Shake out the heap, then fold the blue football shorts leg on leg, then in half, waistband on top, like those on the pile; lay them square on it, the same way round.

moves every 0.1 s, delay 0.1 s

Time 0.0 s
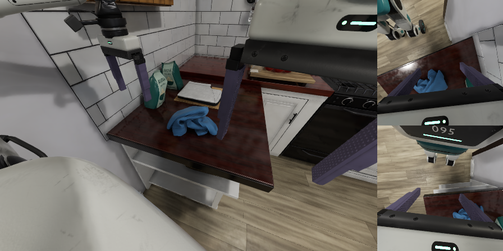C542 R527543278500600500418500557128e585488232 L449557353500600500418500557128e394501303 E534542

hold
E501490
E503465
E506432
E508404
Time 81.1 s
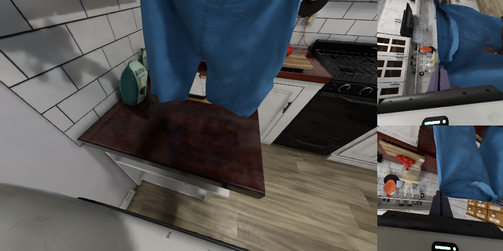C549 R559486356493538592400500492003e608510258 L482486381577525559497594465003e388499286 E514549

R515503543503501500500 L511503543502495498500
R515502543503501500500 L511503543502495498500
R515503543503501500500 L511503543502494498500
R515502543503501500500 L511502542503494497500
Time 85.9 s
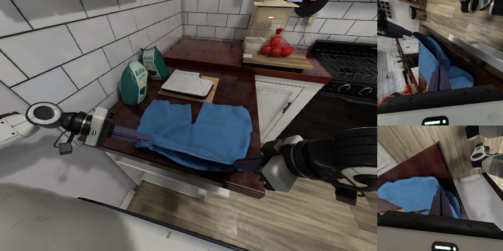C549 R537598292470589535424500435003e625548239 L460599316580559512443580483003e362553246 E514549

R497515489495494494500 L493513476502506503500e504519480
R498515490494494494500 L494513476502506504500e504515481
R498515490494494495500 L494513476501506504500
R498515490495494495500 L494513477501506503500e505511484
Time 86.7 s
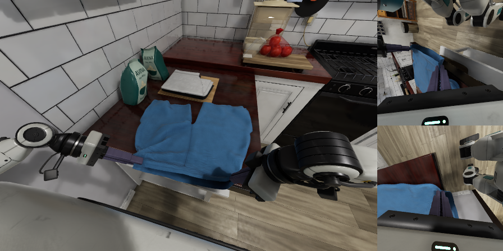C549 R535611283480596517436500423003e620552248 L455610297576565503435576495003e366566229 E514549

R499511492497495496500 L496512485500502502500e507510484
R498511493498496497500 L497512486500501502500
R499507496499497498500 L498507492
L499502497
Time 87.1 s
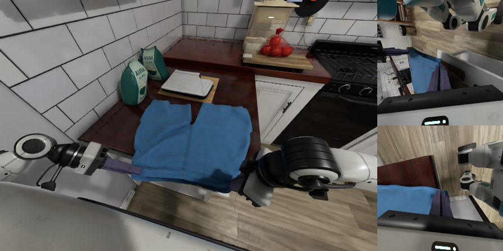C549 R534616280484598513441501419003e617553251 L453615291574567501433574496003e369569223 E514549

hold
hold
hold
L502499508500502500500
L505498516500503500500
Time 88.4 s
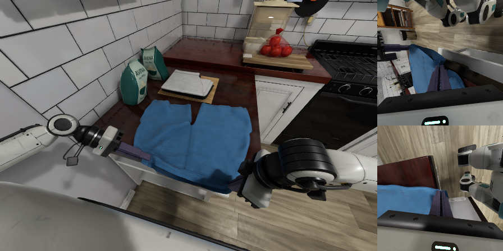C549 R534616280484598513442501419003e617553251 L460614307574567495433574503003e366563252 E514549

L510501519501502500500
L510501518501502500500
L507501510
hold
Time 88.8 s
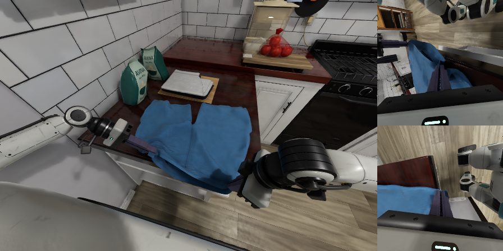C549 R534616280484598513442501419003e617553251 L465615315574567493433574506003e369567260 E514549

L500500500501500500500
hold
hold
hold
R500501500500500500510 L499499500500500500510
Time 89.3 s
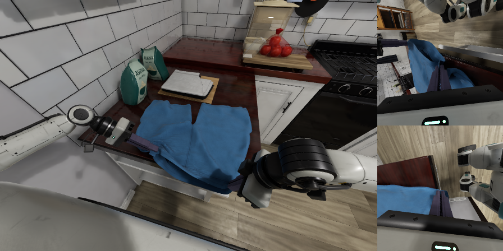C549 R534616280484598513442501419003e617553251 L465615315574567493433574506003e369567260 E514549

R500501500500500500517 L499497501500500500513
R500500500 L499497501e499495502
R500499500499500500522 L497497501500500500508
R501494500 L488493502
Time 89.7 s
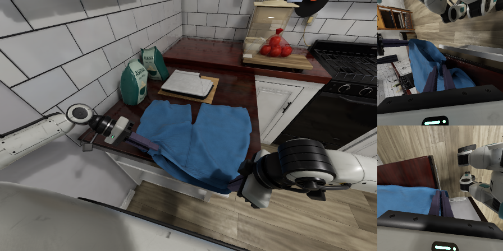C549 R534616280484598512442500419025e617553251 L464614315574567493433574506019e369565260 E514549

R503488500500500500505 L479489503500500500503
R503486499 L475487503
R503485499500500500503 L475486503500500500504
R506476502 L483478502
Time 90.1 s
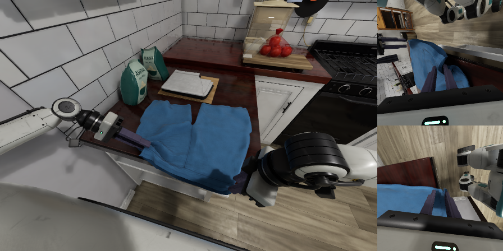C549 R535610280484598512442501419033e618550251 L454608317574567494433574506026e365558257 E514549

R509468504500500500503 L492470501500501500504
R510464505 L497466501
R510466506500501500500e505477496 L497467501499500501500
R508476508499508501500e502484498 L498476502497496502500
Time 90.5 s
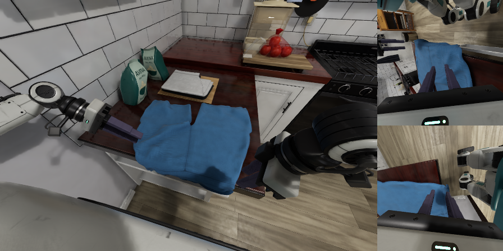C549 R540596282483598513441501419036e621542249 L451594317573568493433574506030e364554257 E514549

R507487510498515502500e503495497 L500486504495493502503
R506491510498518503500e502497497 L501491504494492502500
R505491510498519503503 L501491504495492503500
R505492510498519503500 L500492504495491503500
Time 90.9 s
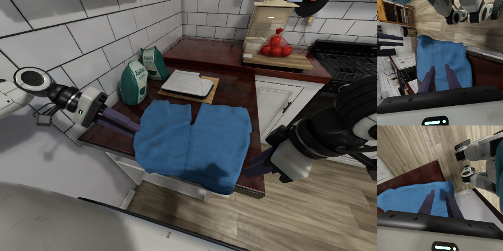C549 R542590286483598514423496437036e621539248 L451589319571570496430571493033e364550258 E514549

R506492510498519503500 L500492504494491503500
R506492510498518503500 L501492504494492503500
R506492510498518503500 L501491504495492504504
R506492510498519503500 L500492504495491503500
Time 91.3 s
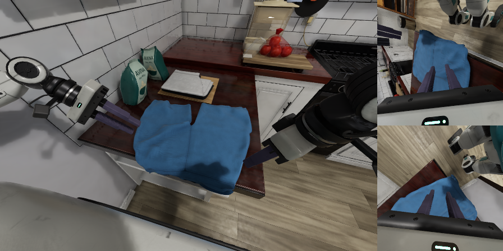C549 R545586291483597516408490462039e622538247 L452585321567574499428565477033e363545260 E514549

R506491510498519503500 L500492504495491503505
R506491510499518503500 L500491504495492503500
R506492510499518503500 L501491504495492503500
R506492510498518503500 L501491504494492503500
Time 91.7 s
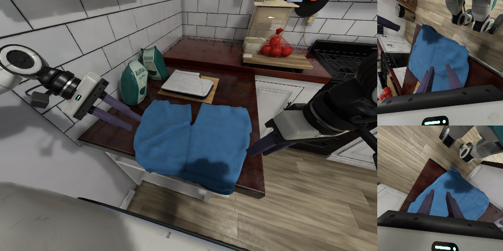C549 R548583295483597518402485490039e622536247 L452581322564577502429560463038e364540262 E514549

R506492510498518503500 L500492504495493503500
R504494507499515503500 L500495503502501504500
R502496503499513503503e503497496 L501497502508510504503
R502498502499512504500e502495495 L502498501510514504500
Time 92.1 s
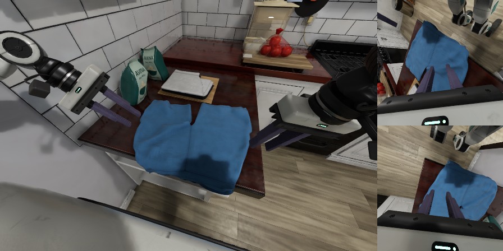C549 R550580298483596520403480514039e622535246 L452579324559581503425556465038e364532264 E514549

R502498503499511504500 L502498501510515503500
R502498502499511504500 L502498501510515503500
R501497502499511504500 L501498502511514504500
R501498502499511504500 L502498502511514504500
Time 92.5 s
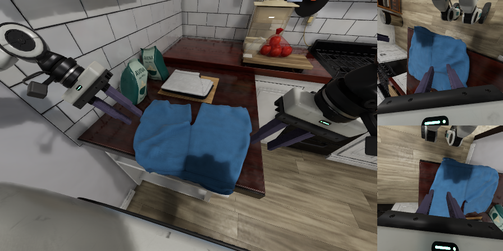C549 R550579299481596522408474531042e623534244 L453577324555583503417555492041e366526266 E514549

R502498503499511504500 L502498502510515504500
R502497503499511503500 L502499501510515504500
R502497502499511503500 L501498502510514504500
R502497502500511504500 L501498502510514504500
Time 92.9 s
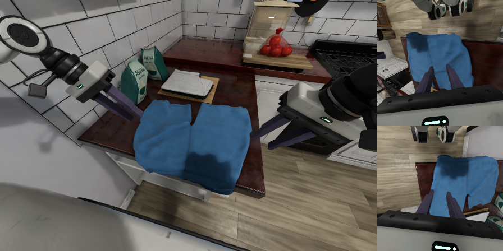C549 R551578300479595524417470546042e624534243 L453577325551586504415549519041e367522268 E514549

R502498502499512504500 L502498502510514504500
R502498503499512504500 L502498502510514503500
R501497503499511504500 L501498502510514503500
R501497502499511504500 L502498502511514504500
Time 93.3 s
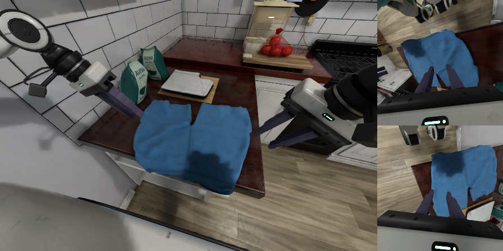C549 R552576301478594526428466561042e625534241 L454576326547588507420540544041e368519269 E514549

R502498502499511504500 L502498502511514504500
R503498503499511503500 L502498502510514504500
R502498503499511503500 L502498502510514504500
R502497502499511504500 L502498503510514504500
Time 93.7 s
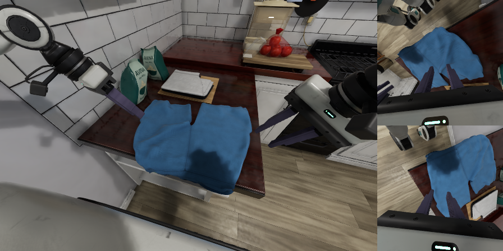C549 R553575303478593529442464573042e625534240 L455575327544589512430526567041e369517270 E514549

R502497502499512504500 L502497502510514504500
R502498502499512504500 L502497502510514503500
R502498503500510504500 L501498503510513503500
R501498502500506502500 L501499502506508502500
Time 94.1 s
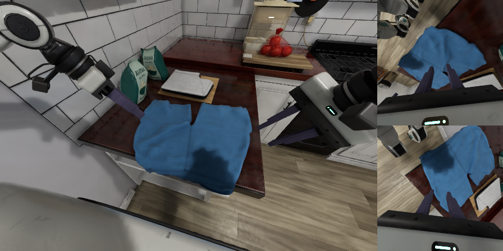C549 R554574304477592532458461582042e626534238 L456574328542589516445511583041e369517270 E514549

L501499500502503501500
hold
hold
R501499501500505502500 L501499501504506501500
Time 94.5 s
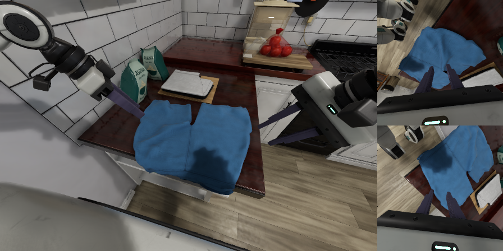C549 R554574304478592532459461583042e626534239 L456574328542589517447509584041e369516270 E514549

R502498502499510503503 L502498502509512503503
R503498502499511504500 L502498502510514504500
R502498503499511504500 L502497503510514504500
R502498503499512504500 L503498503510514504500e499503501
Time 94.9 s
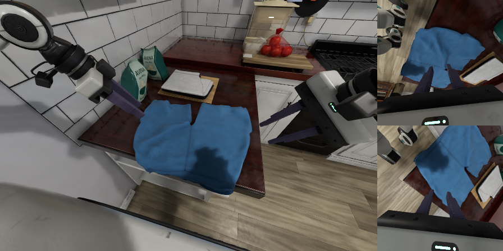C549 R555573305478591534475461589042e626534238 L457573329541589521465494593044e369516270 E514549

R502497502499512504503 L503498502510513504500
R502498501498513505500 L502499501505507502500
R501499501498515507500 L502499501500500500500
R501500502497517508500 L502500501498497499500
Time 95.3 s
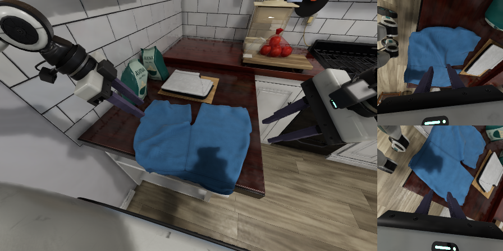C549 R556572306478590537498462592045e627535236 L458572330540588524476485596044e370517270 E514549

R501500502497517508500 L502500501497497499500
R501500502498517508500 L502500500497497500500
R502500501498516508500e503499492 L502500500498496500500
R502500501497516509500 L502500500498496499500
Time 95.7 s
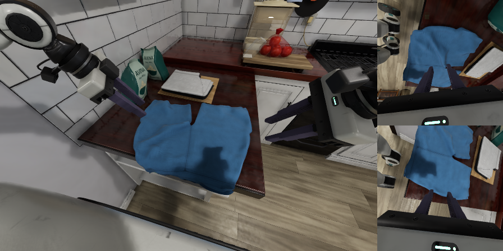C549 R556573306476589539526467591045e628535234 L459572330540589523471489595044e371514271 E514549

R501500501497517509500 L502500500498497499500
R501500502497517508500 L502500501498497500500
R501499502498516508500 L502500501497497500500
R501499501498516508500 L502500500497497500500
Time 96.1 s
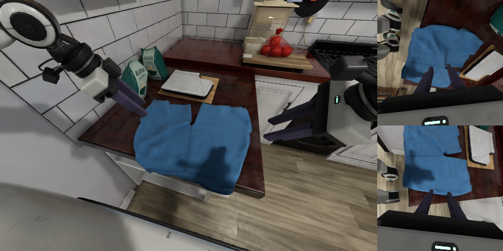C549 R557572307475587542553476582045e628535232 L460572330539590521466492594044e372512272 E514549

R502500501497516508500 L502500500498497499500
R502500502497517508500 L502500501498497499500
R502500502498517508500 L501501501498496500500
R501500501498516508500 L502500501498496500500
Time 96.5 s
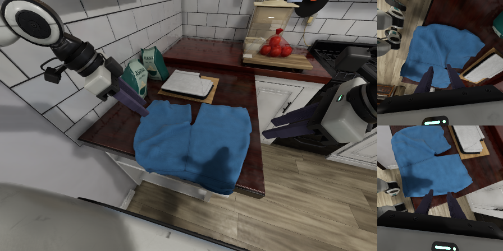C549 R558572308475586545574487566045e629536230 L461573330539590520461496592044e373510273 E514549

R501500501497516508500 L503500500498497499500
R502500502497517508500 L502500500497497499500
R502500502498516507500 L501500500498497500500
R501500500499509505500 L501500500499498500500
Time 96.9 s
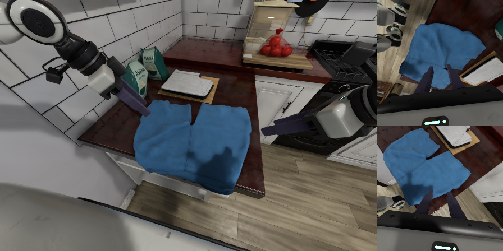C549 R558572308477585548589499545045e629536230 L461573330538590519457499590044e374509274 E514549

hold
R500499500500500500500
L500500501
hold
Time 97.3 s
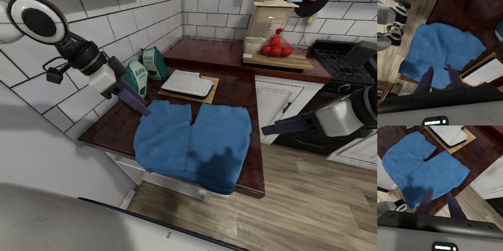C549 R558572308476585548590501543045e629536229 L462573330538590519456500590044e374509274 E514549

B500500497
B500500491
B500500484
B500500477
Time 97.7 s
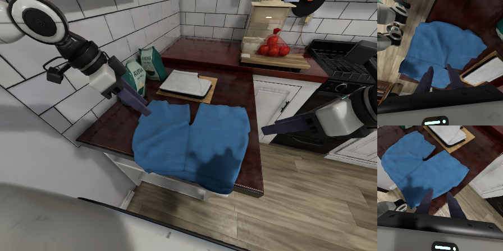C549 R558572308477585548590500543045e629536229 L462573331538590519456500590044e375509274 E514549

B500500471
L501500500 B500500466
B500500460
R501500500 B500500454
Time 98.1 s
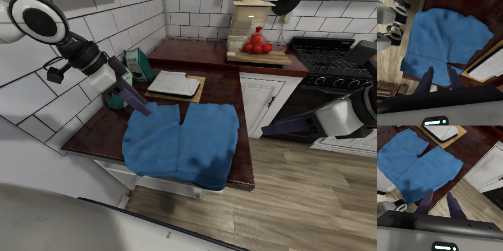C549 R558572308476585548590500543045e629536229 L462573331538590519456500590044e375508275 E514549

B500500449
L500500500500501500500 B500500444
B500500439
R500501499 B500500435
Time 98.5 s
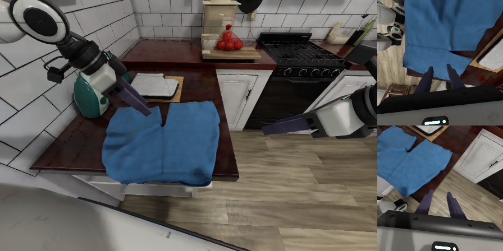C549 R559572308476584548590500543045e629536229 L462573331538591518457500590044e375508275 E514549

L501500500 B500500432
B500500428
B500500425
B500500422
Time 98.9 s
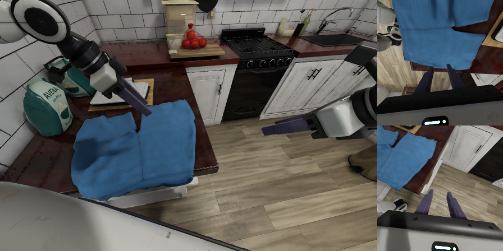C549 R559572308476584548590500543045e629536229 L462573331538591518457500590044e375508275 E514549

B500500420
R501499500 B500500418
B500500418
R500500500 B500500417
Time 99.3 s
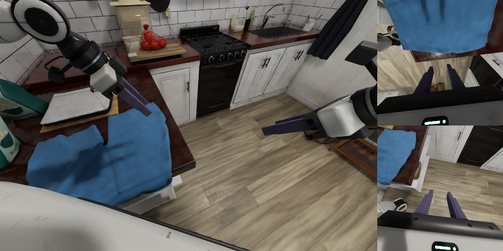C549 R559572308476584548590500543045e629536229 L462573331538591518457500590044e375508275 E514549

B500500417
B500500417
B500500419
B500500420
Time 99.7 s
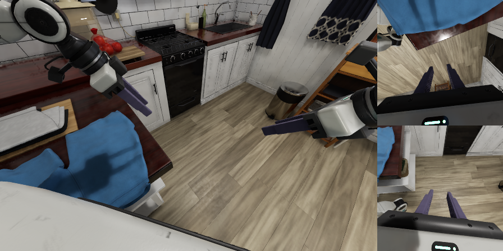C549 R559572308476584548590500543045e629536229 L462573331538591518457500590044e375508275 E514549

B500500422
B500500424
B500500427
B500500431
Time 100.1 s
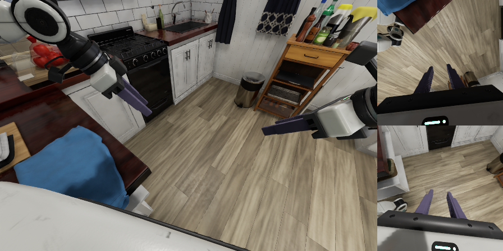C549 R559572308476584548590500543045e629536229 L462573331538591518457500590044e375508275 E514549

B500500435
B500500439
B500500443
B500500448
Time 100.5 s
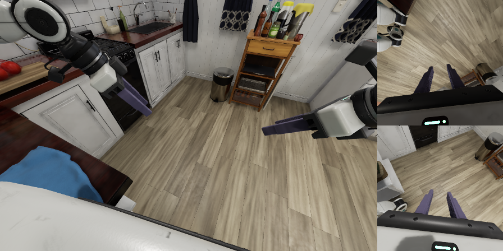C549 R559572308476584548590500544045e629536229 L462573331538591518457500590044e375508275 E514549

B500500453
B500500459
R499500501 L499500500 B500500465
B500500471
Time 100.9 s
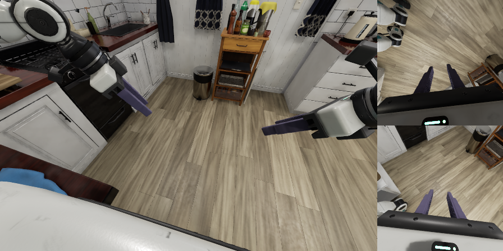C549 R558572308476584548590500544045e629536229 L462573331538591518457500590044e375508275 E514549

B500500477
B500500484
L499500499500499500500 B500500490
R499500500
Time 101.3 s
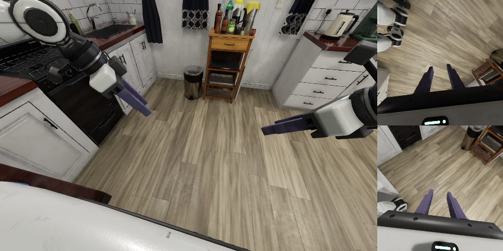C549 R558572308476584548590500543045e629536229 L462573330538591519457500590044e375508275 E514549

B506500499
B517500500
B529500500
L501501503 B540500500
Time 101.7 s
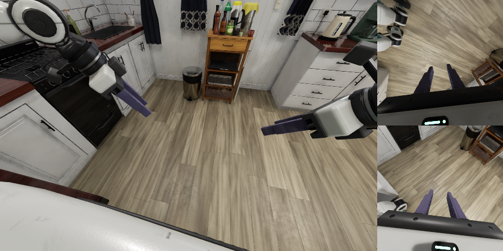C549 R558572308477584548590500543045e629536230 L462573330538590519456500590044e375509275 E514549

B549500500
B556500499
B561500499
B563500499
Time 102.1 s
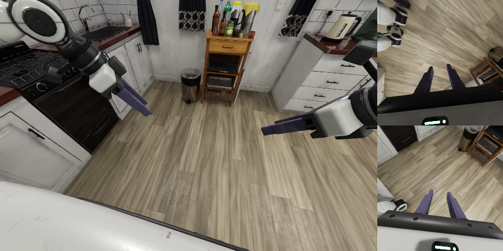C549 R558572308477584548590500543045e629536229 L462572331538590519456500590044e375508275 E514549

B564500500
B562500500
B557500500
B551500499
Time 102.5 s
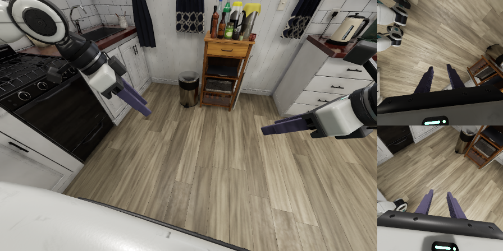C549 R558572308476585548590501543045e629536229 L462573330538591519456500590044e375508274 E514549

B543500499
B533500500
B522500500
B510500500
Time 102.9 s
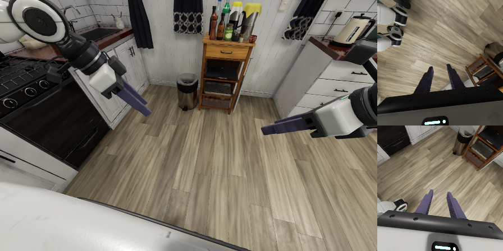C549 R558572308476585548590501544045e629536229 L462573330538591518456500590044e375508274 E514549

B503500502
B502500507
B506500514
B510500522
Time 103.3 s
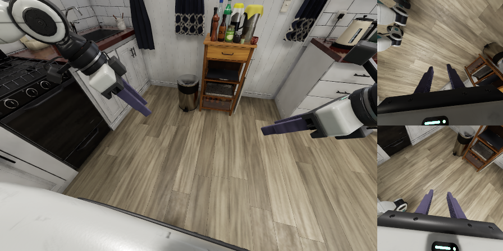C549 R558572308476584548590500544045e629536230 L462572331538591519456500590044e375508275 E514549

B513500528
L499500500 B515500534
B518501540
R499500501 B521501546
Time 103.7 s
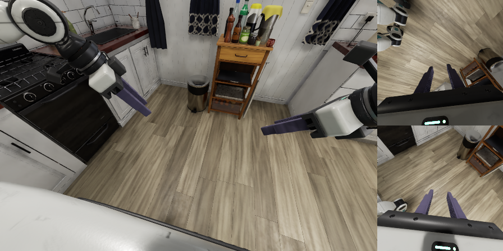C549 R558572308476584548590500544045e629536230 L461572330538590519456500590044e374509275 E514549

B523501551
B525501557
B527502562
L499500500 B529502566
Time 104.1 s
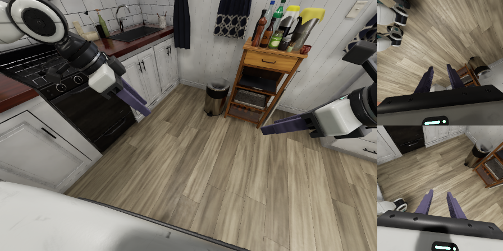C549 R558572308476585548590500543045e629536230 L461572330538590519456500590044e374509274 E514549

B530502569
B532502573
B533502576
R499500501 B534502579
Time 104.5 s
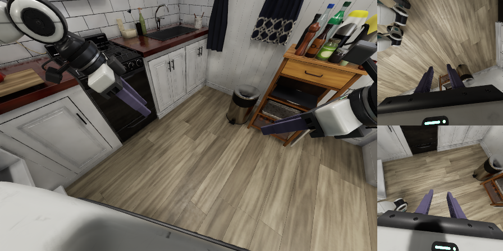C549 R558572308476585548590501544045e629536230 L461572330538590519456500590044e374509274 E514549

Re499496500 B535503580
B536503582
L499501500 B536503583
B536503583
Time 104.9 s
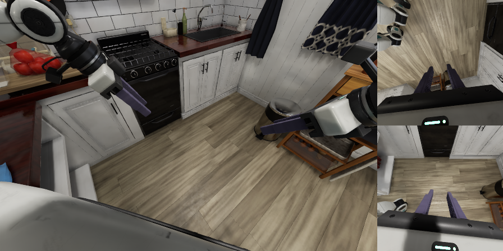C549 R558572309476585548590501544045e629536230 L461573330538590519456500590044e374509274 E514549

B536503582
B536502581
B535502580
B534503578
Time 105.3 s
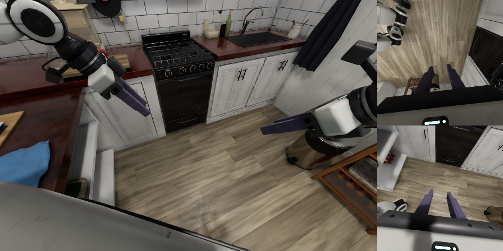C549 R558572309476585548590501544045e629536230 L461573330538590519456500590044e374509274 E514549

B533503576
B532502573
B530502569
B528502565
